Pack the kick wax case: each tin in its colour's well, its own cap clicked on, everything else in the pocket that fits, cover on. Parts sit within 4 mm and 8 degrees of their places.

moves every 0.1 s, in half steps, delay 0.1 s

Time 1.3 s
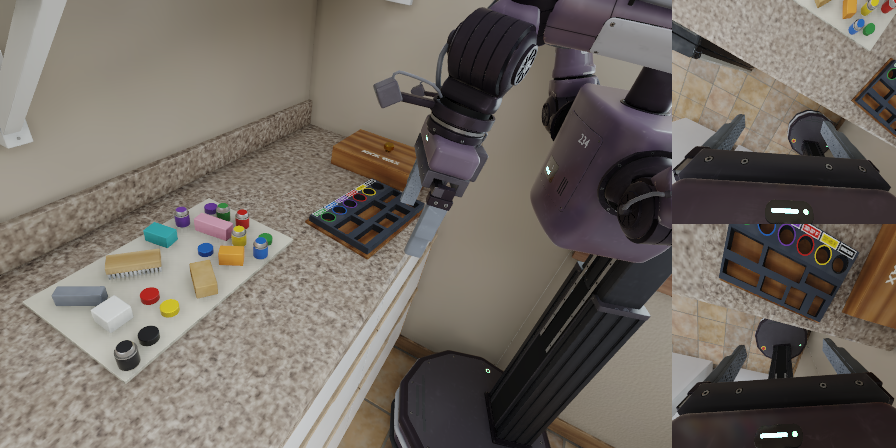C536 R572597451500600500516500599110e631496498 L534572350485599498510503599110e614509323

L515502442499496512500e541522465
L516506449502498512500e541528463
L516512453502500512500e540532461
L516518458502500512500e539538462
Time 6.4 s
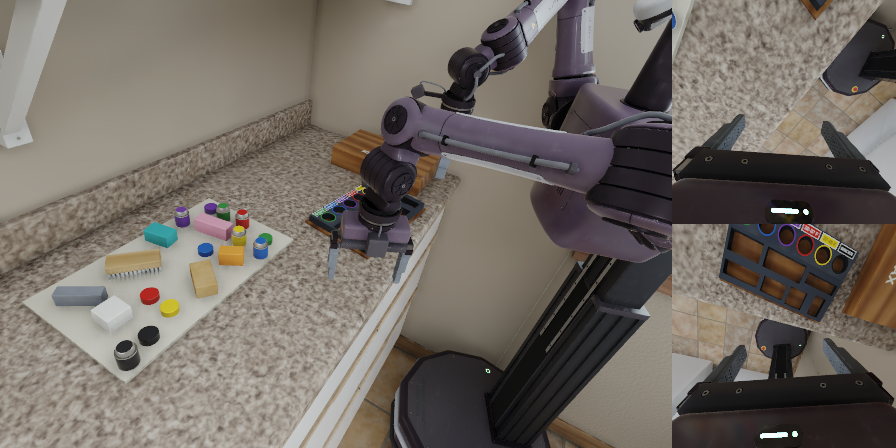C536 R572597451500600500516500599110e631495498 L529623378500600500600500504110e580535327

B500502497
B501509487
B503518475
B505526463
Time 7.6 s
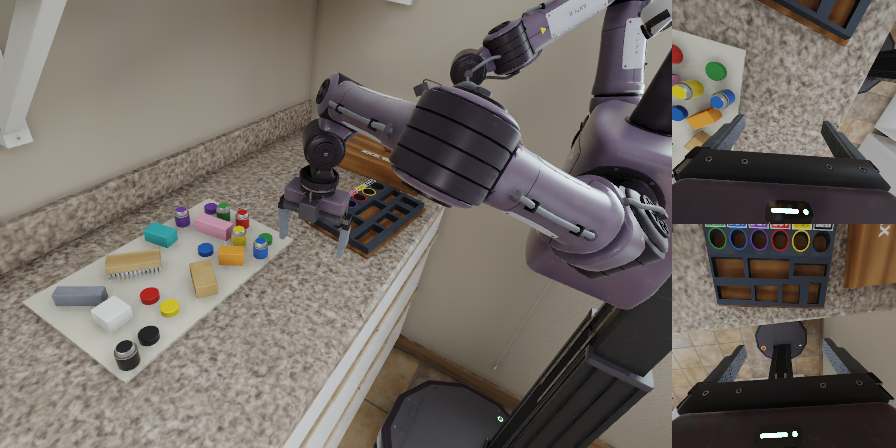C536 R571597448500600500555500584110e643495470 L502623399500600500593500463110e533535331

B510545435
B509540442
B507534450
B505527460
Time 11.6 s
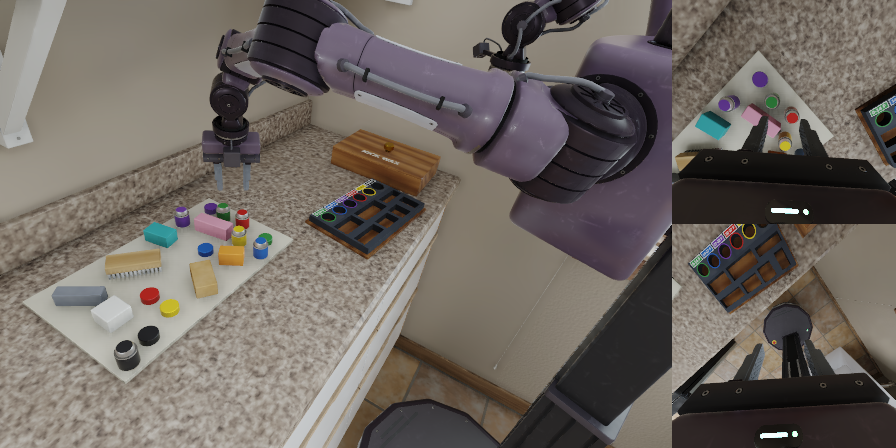C536 R586574435500600500591500540050e653475463 L456619435496599514596500527044e494524362

R532510479500514500500 L481550510504486503500
R523506483499508498500 L496528502
L504508498
L504500498
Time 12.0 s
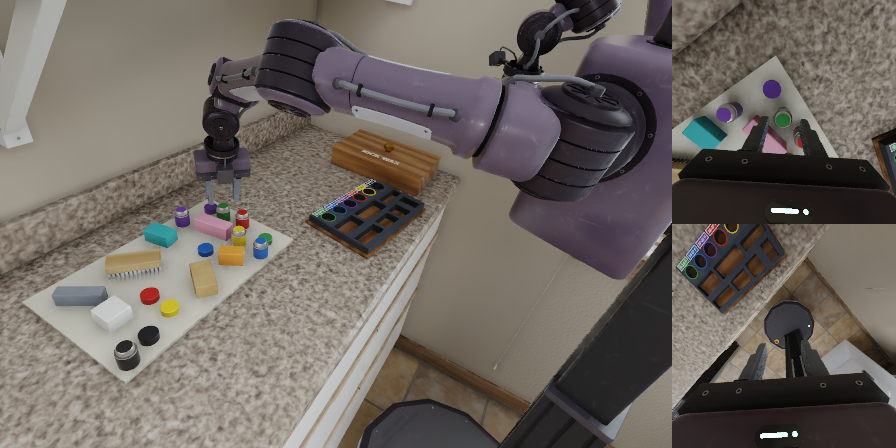C536 R591575431500600500595500532048e655478466 L451629437494599516593500537044e495532368

hold
hold
hold
hold
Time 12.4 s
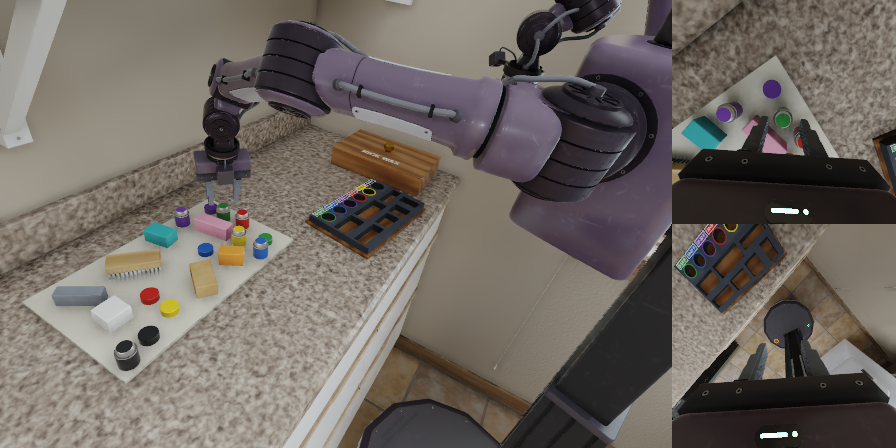C536 R591575431501600500595499532048e654478466 L451629437494598516593500537044e495533368

hold
R504498498501502502500
hold
hold
hold
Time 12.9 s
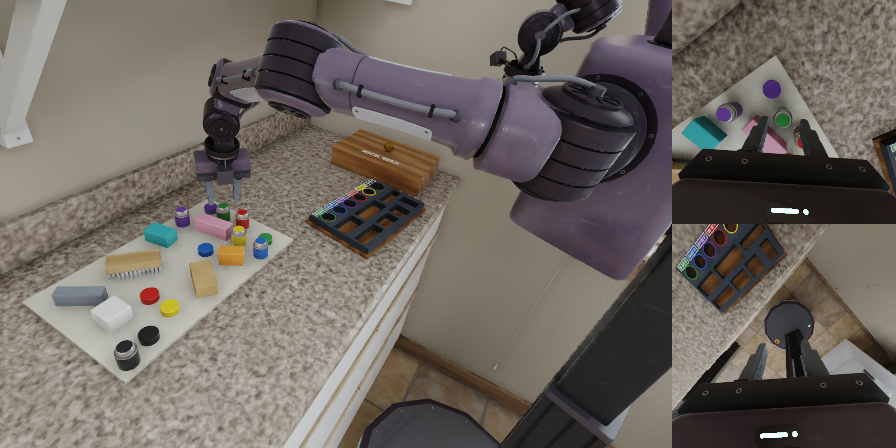C536 R591575431500600500595500531048e655478466 L451629437494598516593500537044e495532368

L501514497
R504500498 L499532498
L502536499
L504532500
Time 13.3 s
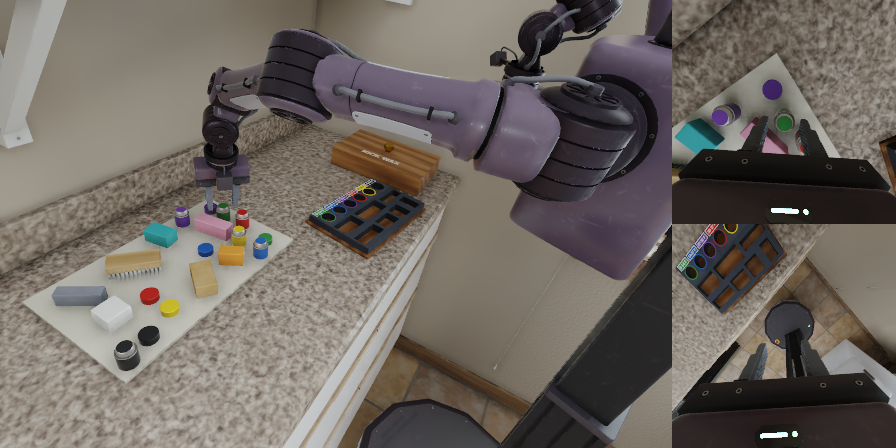C536 R591575431500600500595500531048e655478466 L450634437494598516593500537044e495535369

L504518500
hold
hold
L503496496500498500460
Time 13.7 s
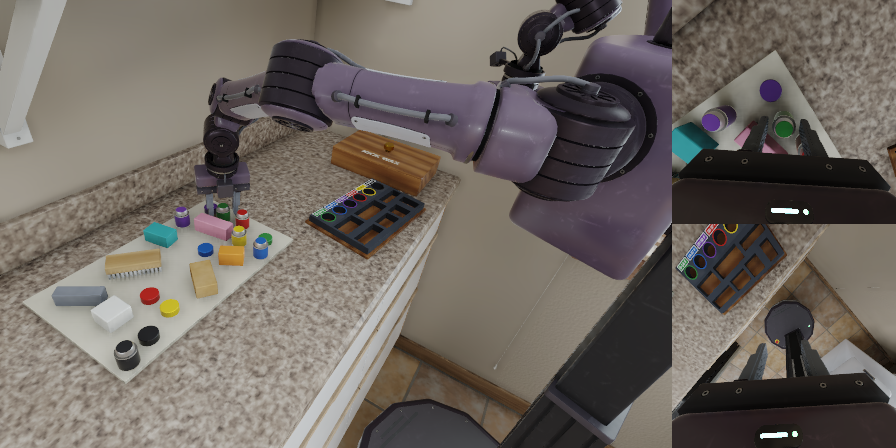C536 R591575431500600500595500531048e655478466 L450638437494598516593500537044e496538370

L504498498500498500460
L504498498500500500460
hold
L504498498500500500464
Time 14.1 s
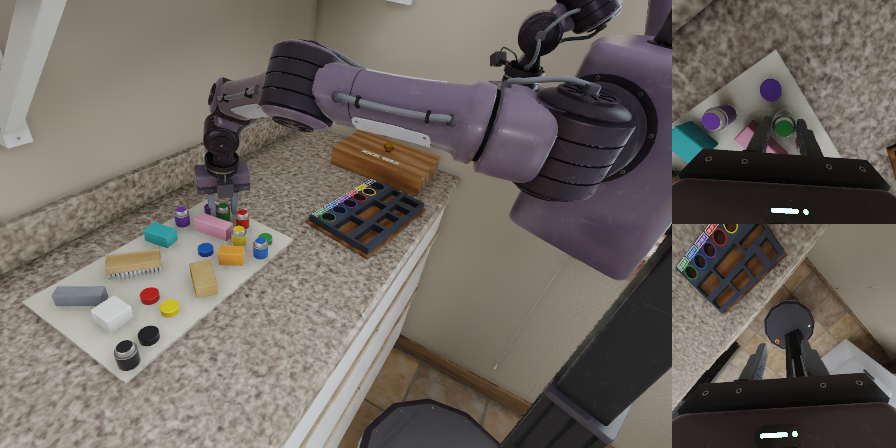C536 R591575431500600500595500531048e655478466 L450638437494598516593500538031e496538370

L504498498
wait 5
L504478498
L506456499500502500500
L519432501501508502500
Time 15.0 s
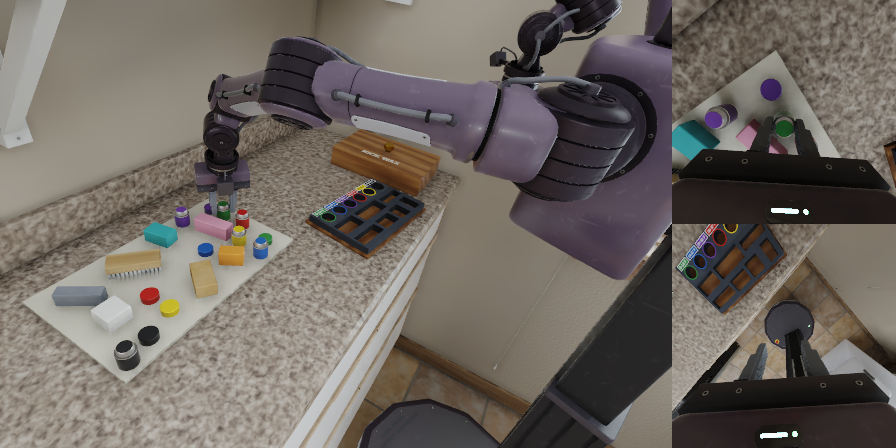C536 R591576431500600500595500531048e655478466 L450635437494598516593500538030e496537369

L540424504498516501500e497448481
L567442508500530500500
L594470512499544498500
L605490515499552498500
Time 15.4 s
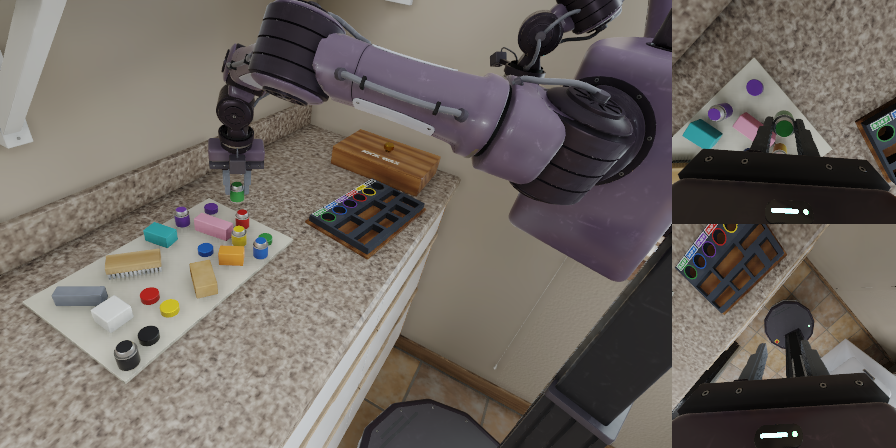C536 R591575431500600500595500531048e655478466 L461622439496598517598500520030e494527363

L605502515500552500500
L605508515500552500500e504490512
L605508515500552500500e507488521
L607508514500552500500
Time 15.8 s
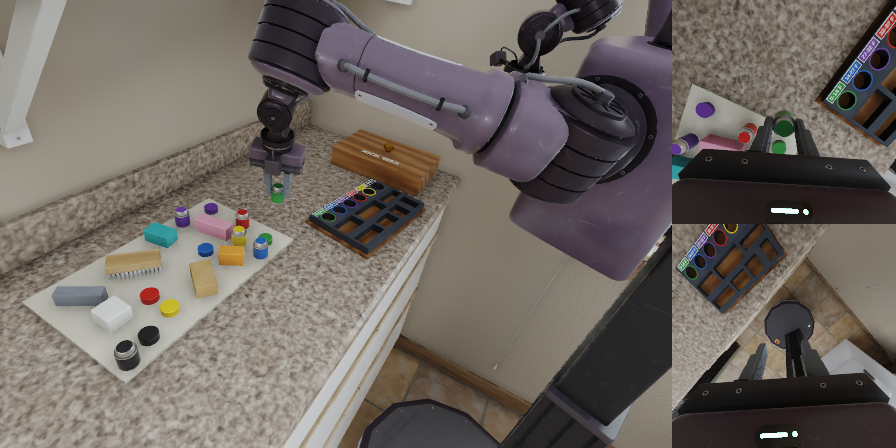C536 R591575431500600500595500531048e655478466 L485623442503599517598500480030e495524362

L606512512500550500500
L601516512500548500500
L591520511499542498500
L563526508499524498500
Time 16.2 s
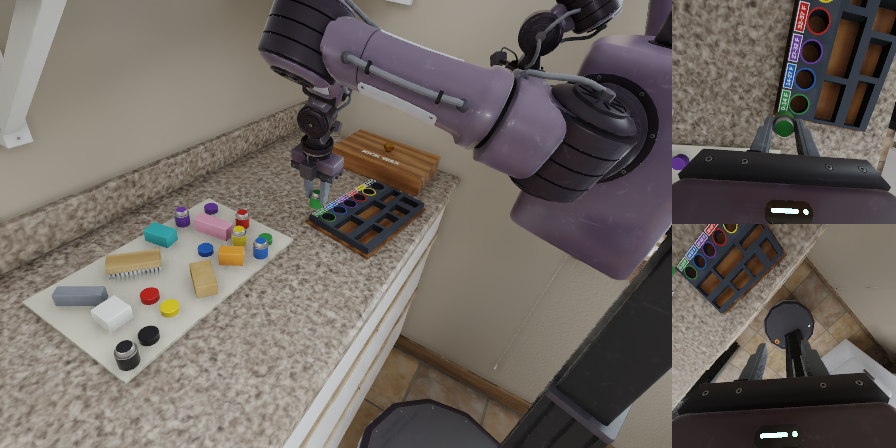C536 R591575431500600500595500531048e654478466 L507626445509599514583500445030e496523367

L533528503500508500500e508508523
L513516500e505504513
L504504498
hold
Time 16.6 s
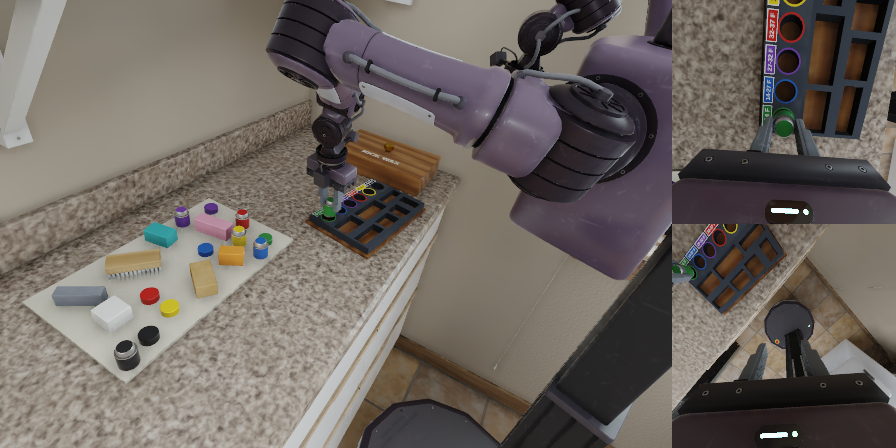C536 R591575432500600500595500531048e655478466 L514631446510599513579500439030e498524372

hold
hold
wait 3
L499498498
hold
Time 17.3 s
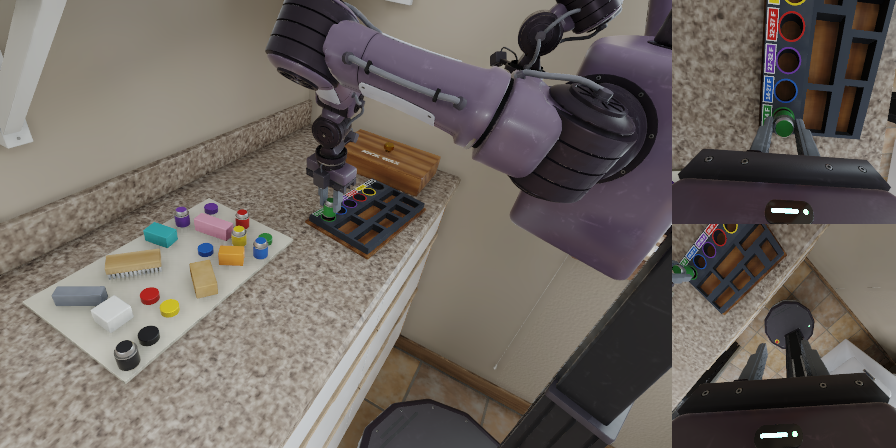C536 R591575431500600500595500531048e655478466 L514631446510599513579500439030e498525372

hold
L502500499
hold
hold
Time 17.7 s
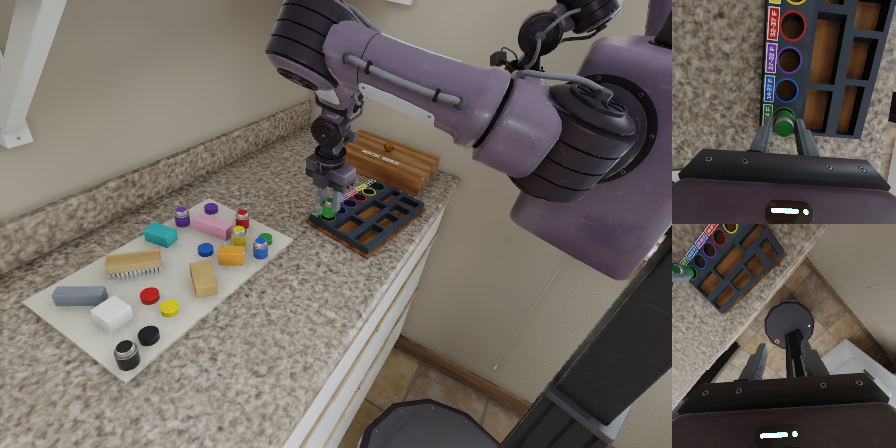C536 R591575431500600500595500531048e655478466 L513631446510599513579500439030e498525372

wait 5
L504502498
L504506498
L502508499
L502508499
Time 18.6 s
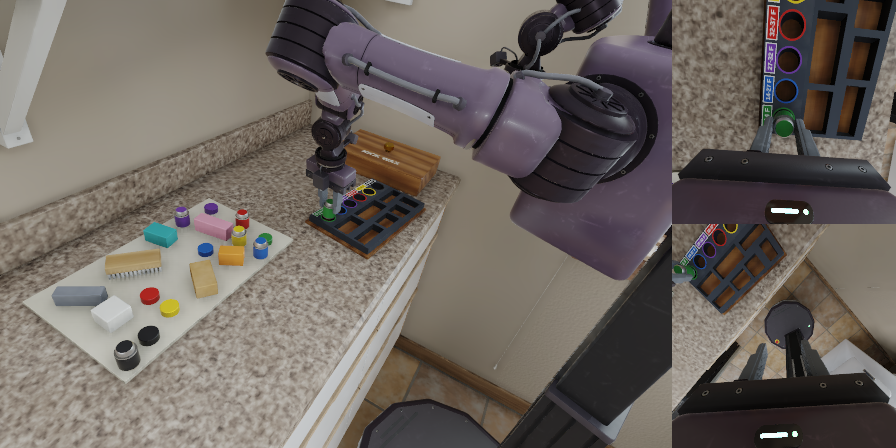C536 R591575431500600500595500531048e655478466 L513632446510599513579500439030e498525372

L502508499
L501508497
L501508497
L502506499
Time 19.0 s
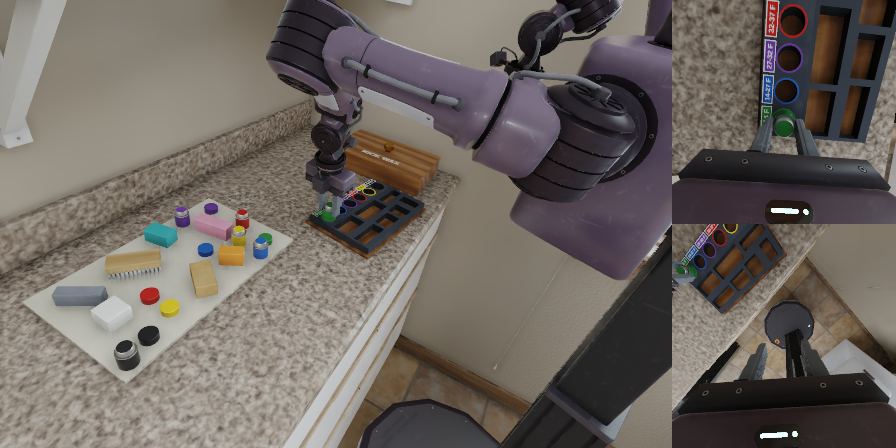C536 R591575431500600500595500531048e655478466 L513635446510599513579500439030e498527373

L502506499
L504508498
L504508498
L502508499
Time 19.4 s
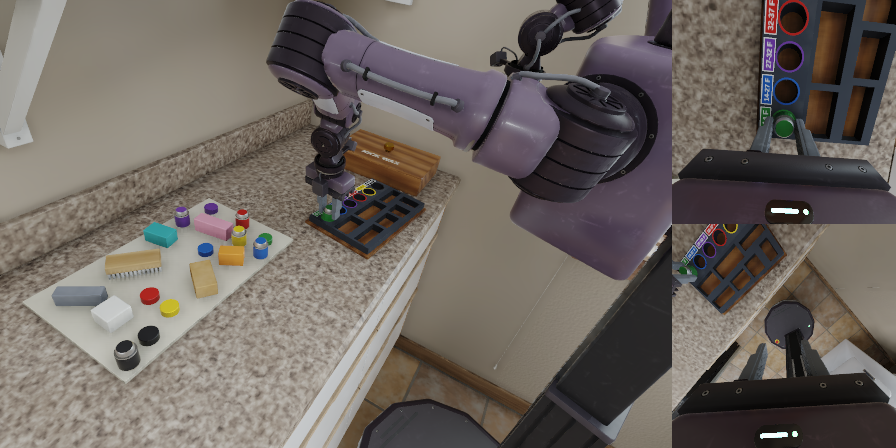C536 R591575431500600500595500531048e655478466 L514637446510599513579500439030e498528373

hold
hold
L501500497500500500510
L501500497500500500508
hold
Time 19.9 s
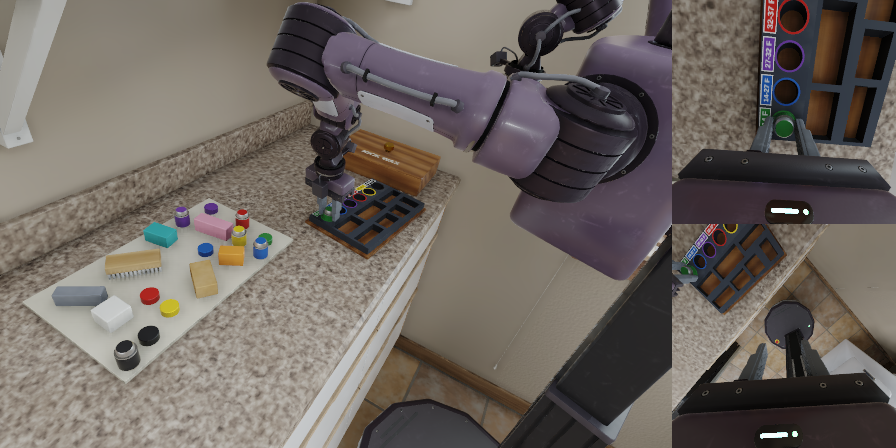C536 R591575431500600500595500531048e655478466 L514638446510599513579500439030e498529374

hold
hold
hold
hold
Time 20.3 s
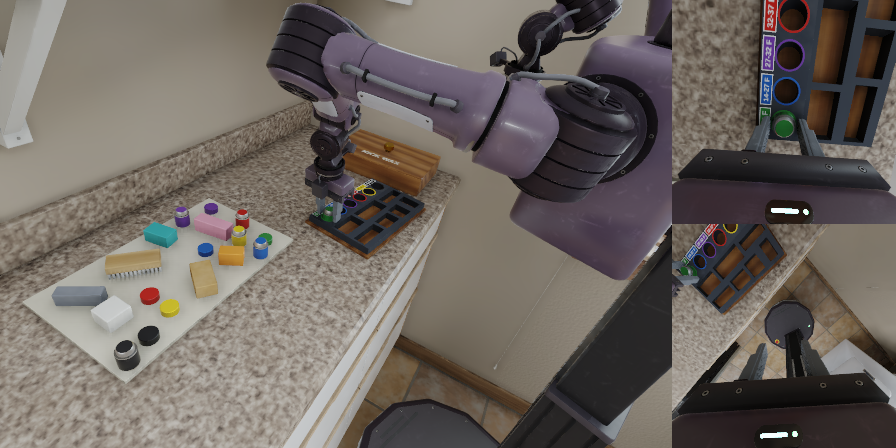C536 R591575431500600500595500531048e655478466 L513638446510599513579500439038e498529374

hold
L502476499
L496454493
L475446470498500501500
L450452443496500502503
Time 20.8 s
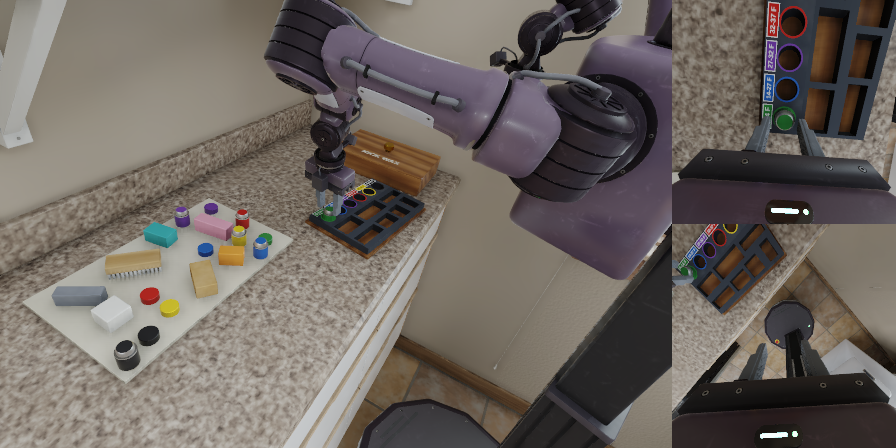C536 R591576432500600500595500531048e655478466 L512631445510599513579500439038e497526372

L432468427494500505500
L424486420490502507504
L423496418490502507500e487510446
L423500418490500507500e488516443
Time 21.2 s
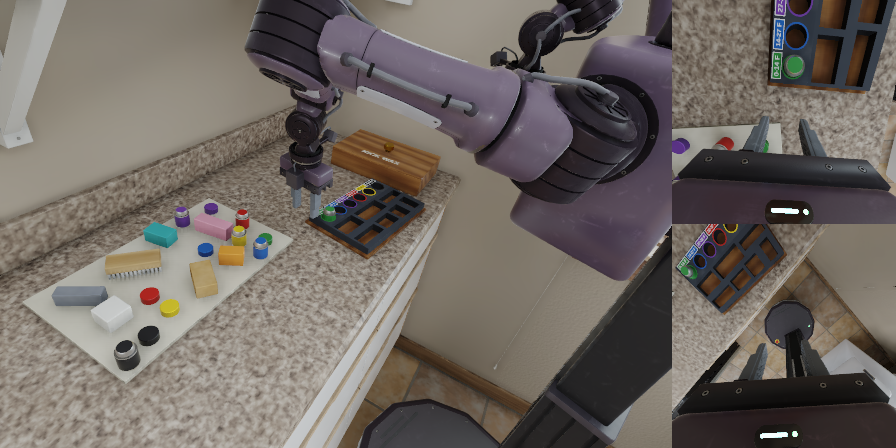C536 R591575431500600500595500531048e655478466 L497626429506599508579500438042e494521359

L425504417489500508500e493510452
L429506424490500507500e496512462
L447512442494500505500e497516472
L470516464e498516488
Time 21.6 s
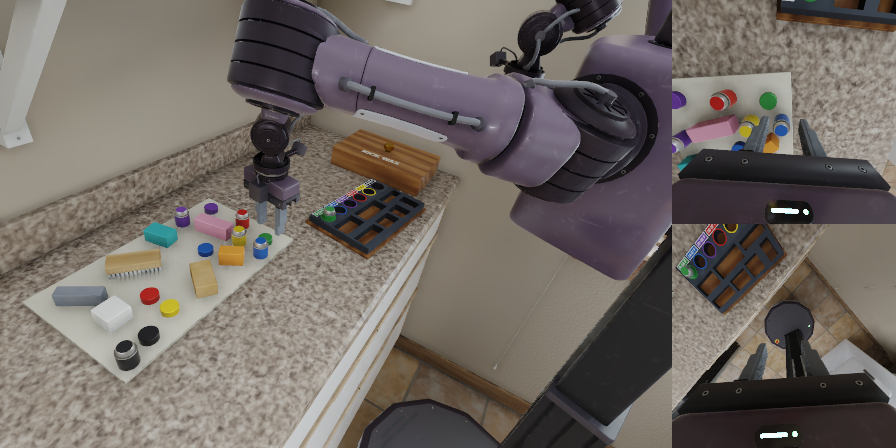C536 R591576431500600500595500531048e654478466 L480627412501600501579500438042e492524346

L487510484e498512496
L500504496498500501500
hold
hold
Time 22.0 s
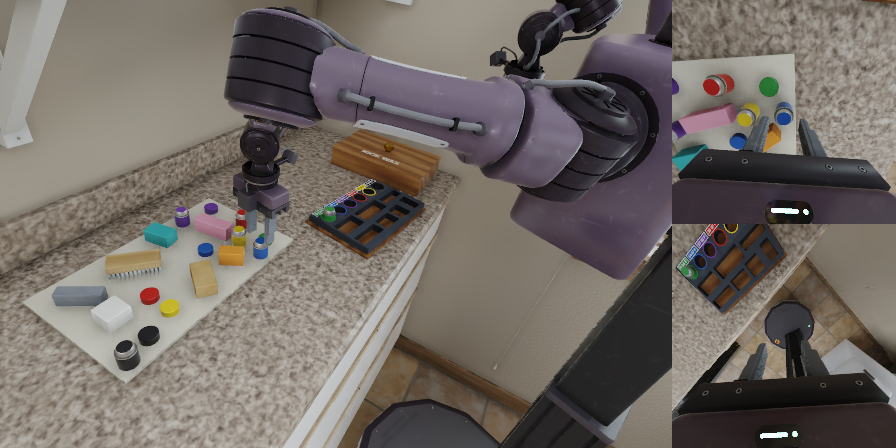C536 R591575431500600500595500531048e654477466 L477629409500600500579500438042e492527343

L502498499
hold
hold
hold
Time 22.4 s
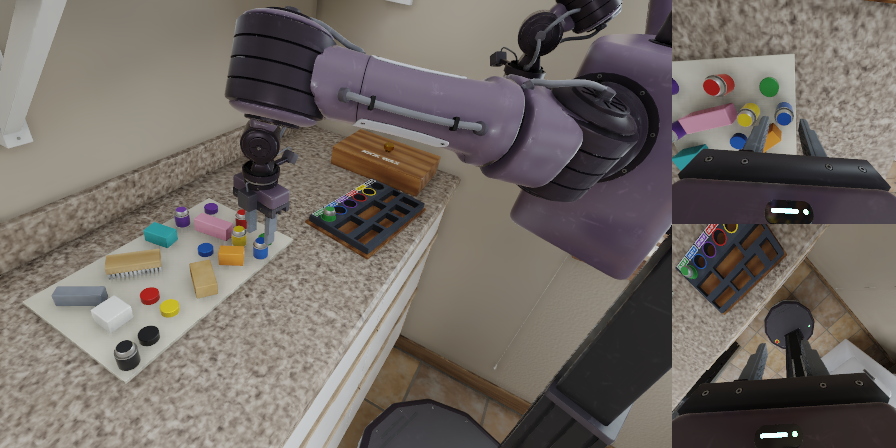C536 R591575431500600500595500531048e654477466 L477629409500600500579500438042e492527344

hold
hold
L504498500
hold
L504498500
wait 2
L504516500
L504534500
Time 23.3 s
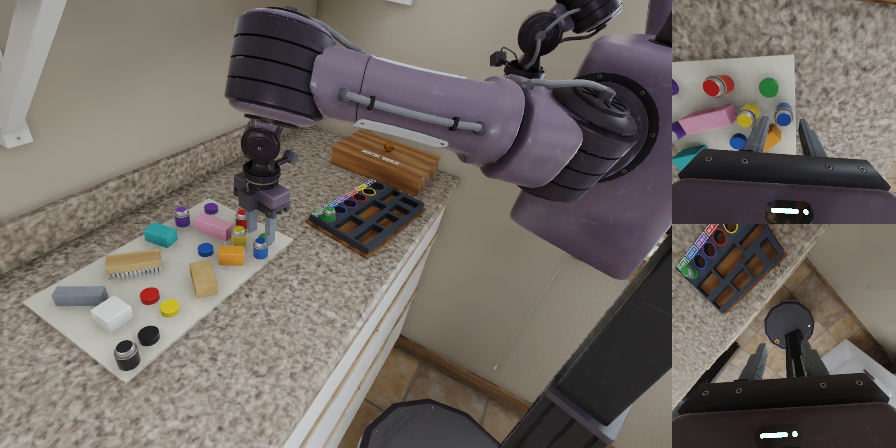C536 R591575431500600500595500531048e654477466 L477629409500600500579500438042e492527344

L504540500
L503534501
L503518501
L504504498
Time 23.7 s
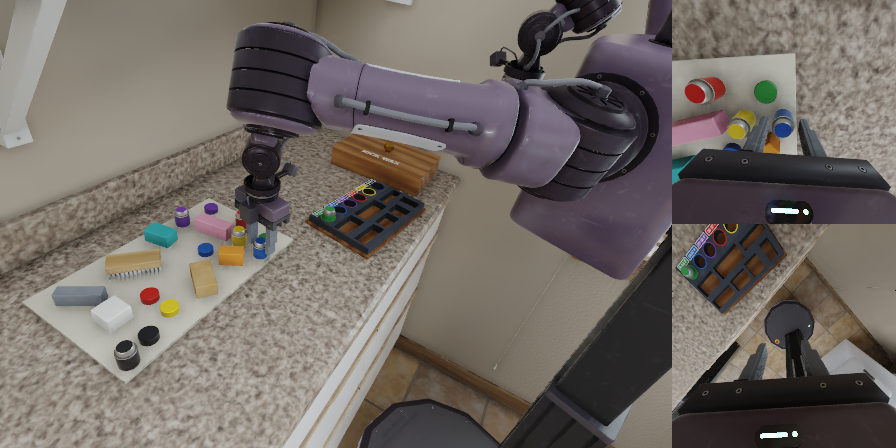C536 R591575431500600500595500531048e654477466 L477638409500600500579500438042e491530346

hold
L504496498500500500460
L503498501500500500460
L503498501501500502460
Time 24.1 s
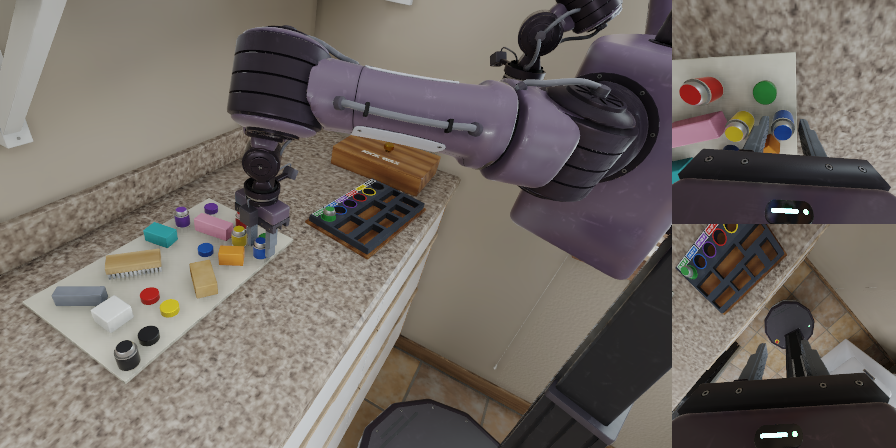C536 R591575431500600500595500531048e654477466 L477638409500600500579500438042e491531346

hold
L502498499500500500469
hold
hold
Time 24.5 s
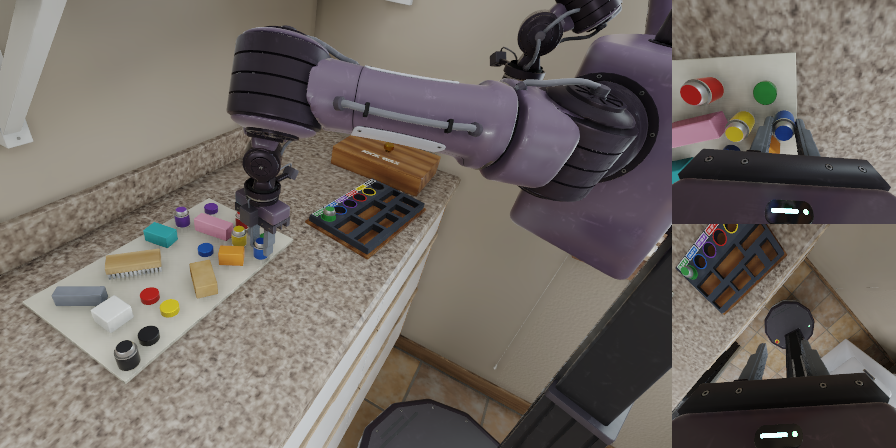C536 R591575431500600500595500531048e654477466 L477638409500600500579500438031e491531346

hold
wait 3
L504476500
L509454504
L526442525
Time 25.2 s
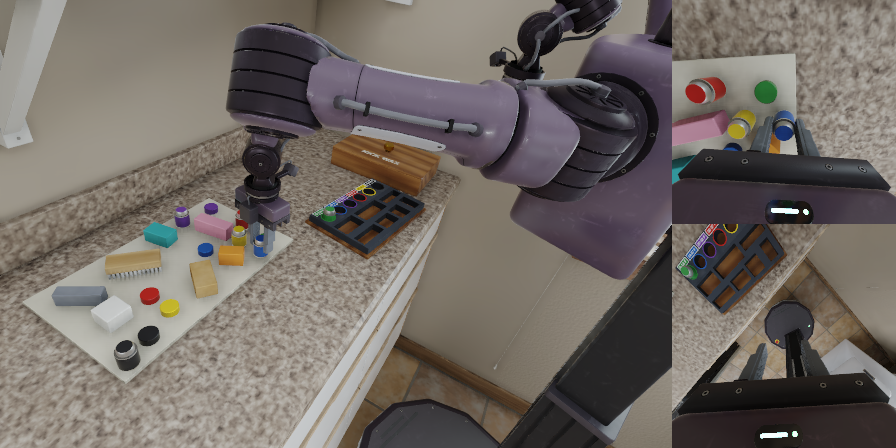C536 R590575431500600500595500531048e654477466 L477635409500600500579500438030e492530345

L546440546e504474534
L561452565e506476555
L571468576e509486570
L575478578e513494577
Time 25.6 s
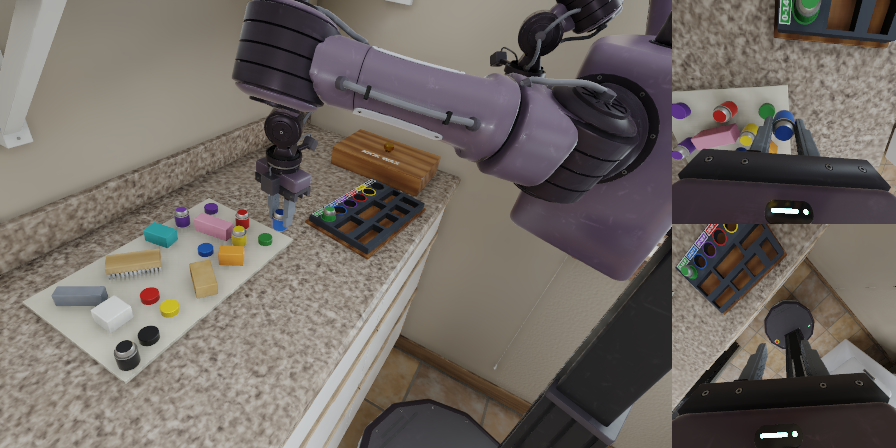C536 R591575431500600500595500531048e654478466 L488624420500600500579500438030e492525351

L574482576e517494575
L575482574
L575482574
L574488576
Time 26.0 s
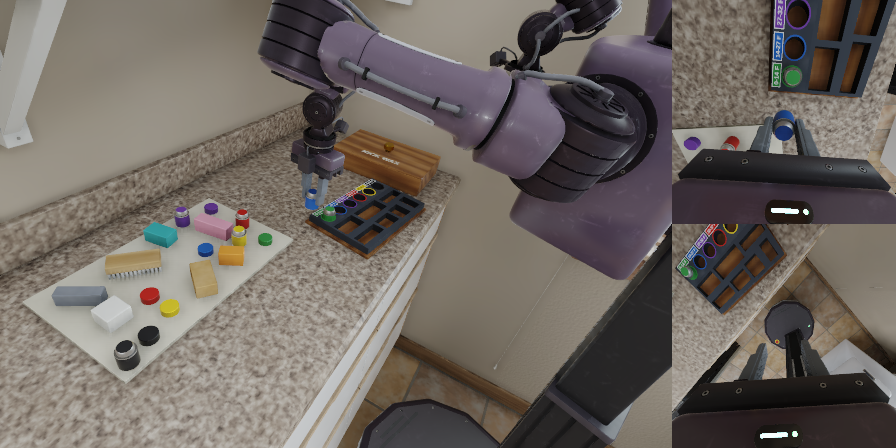C536 R591575431500600500595500531048e655478466 L504620438500600500579500438030e496523367

L571498576
L563526564
L548552549e535532563
L526554525e527530542
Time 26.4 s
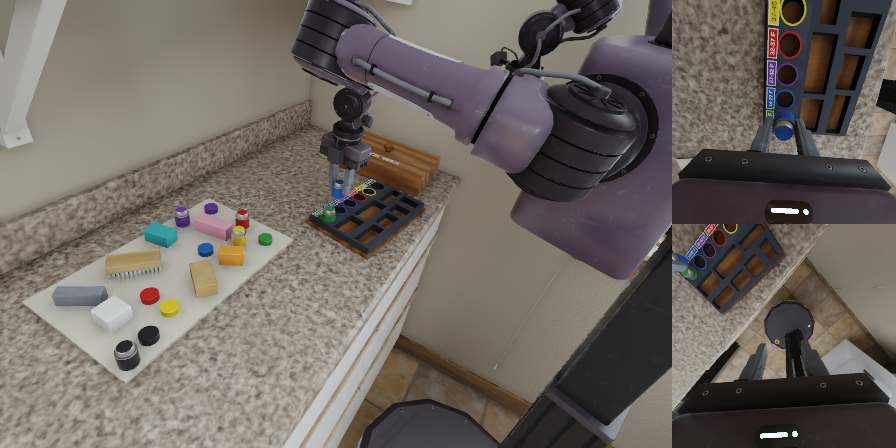C536 R591575432500600500595500531048e654478466 L519624453500600500579500438030e504526384

L507544505
L500524496
hold
L500500496
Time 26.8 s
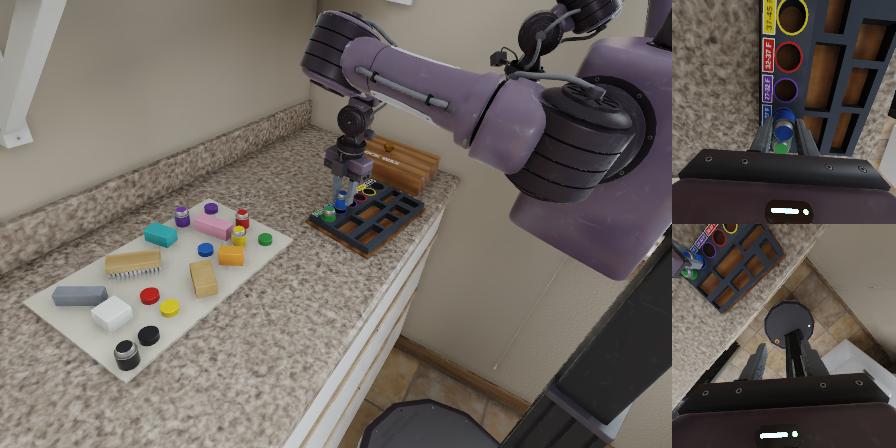C536 R591575431500600500595500531048e655478466 L521632456500600500579500438030e507531389

hold
hold
hold
hold
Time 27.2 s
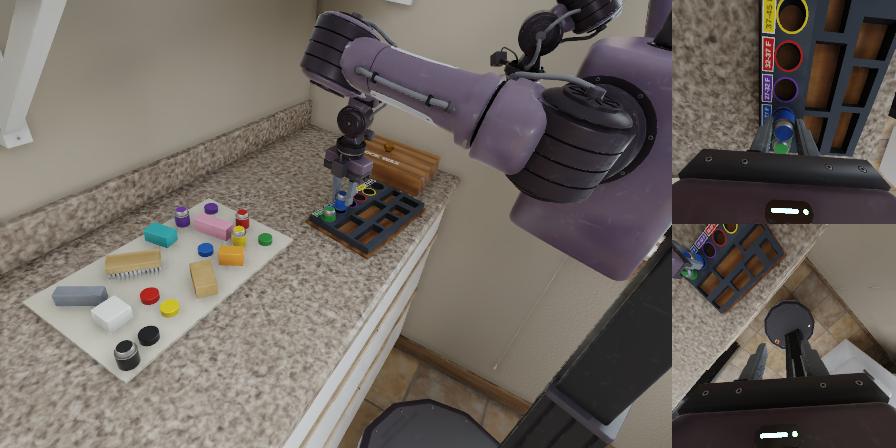C536 R591575431500600500595500531048e655478466 L521632456500600500579500438030e507532389

hold
hold
hold
L498498496
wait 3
L501500497
L501504497
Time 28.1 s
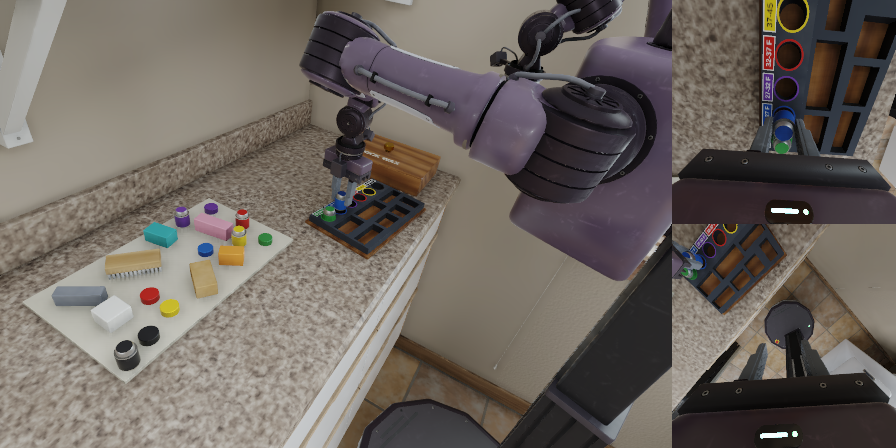C536 R591575431500600500595500531048e655478466 L521632455500600500579500438030e507531389

L501508497
L501510497
L501508497
L501508497
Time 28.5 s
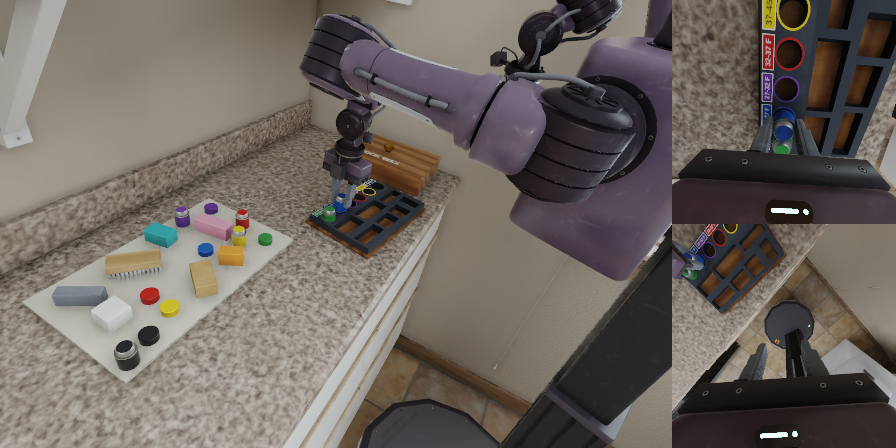C536 R591575431500600500595500531048e655478466 L520634455500600500579500438030e507533389

L502508499
L502508499
L503508496
L503508496
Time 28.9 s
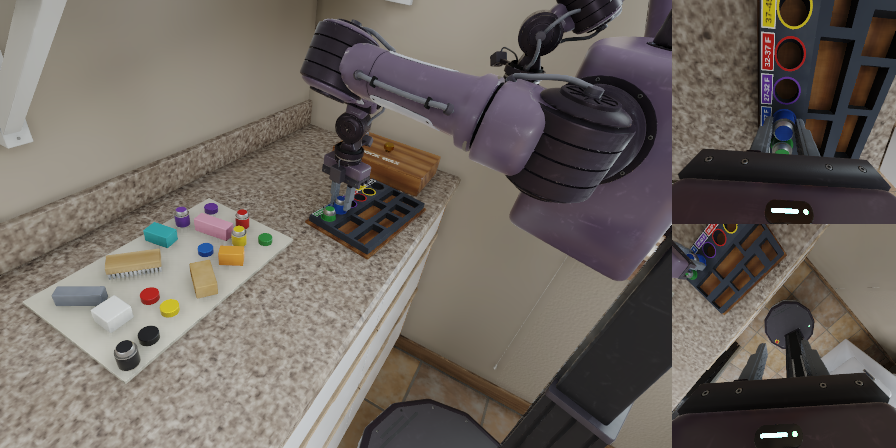C536 R591575431500600500595500531048e655478466 L520636456500600500579500438030e507534390

L501506497
L501506497
L501506497
hold
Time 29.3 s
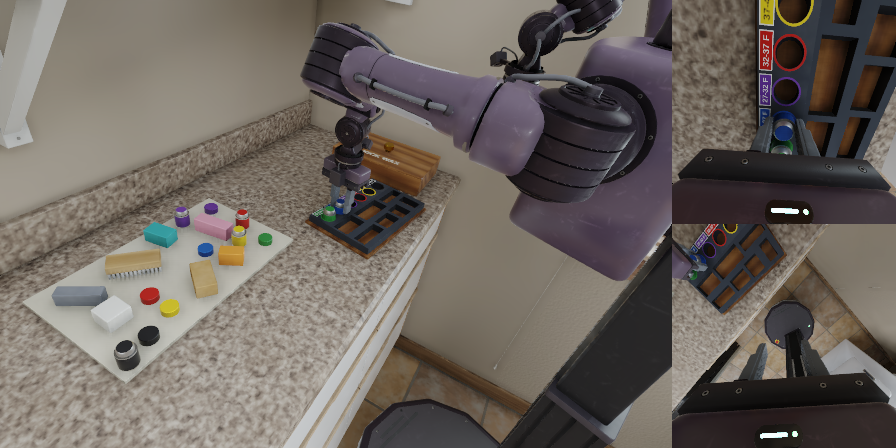C536 R591575431500600500595500531048e655478466 L521638455500600500579500438030e507535390

hold
L501500497500498500510
L501500497500498500507
L501498497500500500500
hold
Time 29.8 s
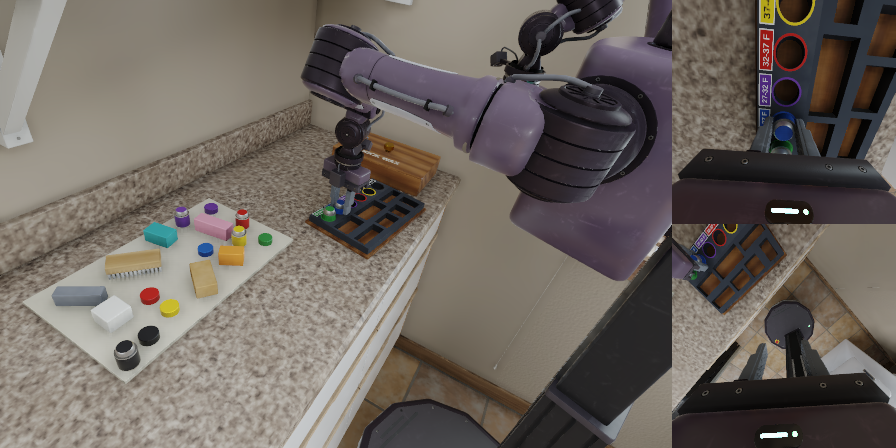C536 R591575431500600500595500531048e655478466 L521638455500600500579500439030e507535390

hold
hold
hold
hold
L501478497
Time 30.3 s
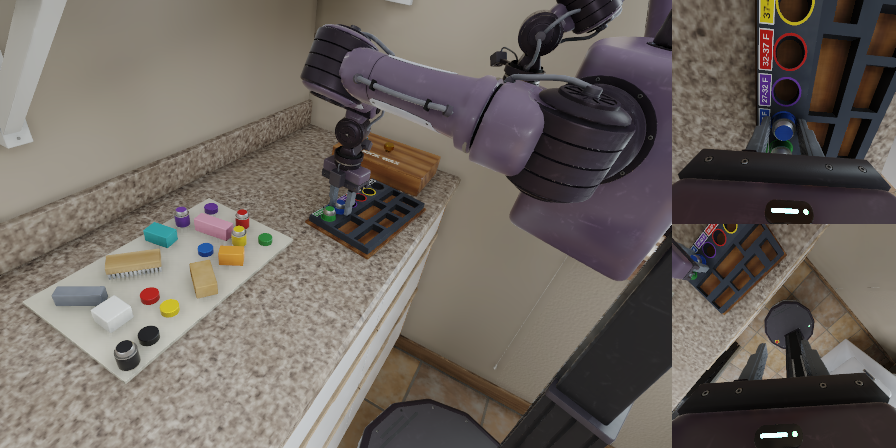C536 R591575431500600500595500531048e655478466 L521638455500600500579500439037e507535390

L496454497500498500500
L480434492502492499500
L458428484504482498500e482462469
L429446476505470497500
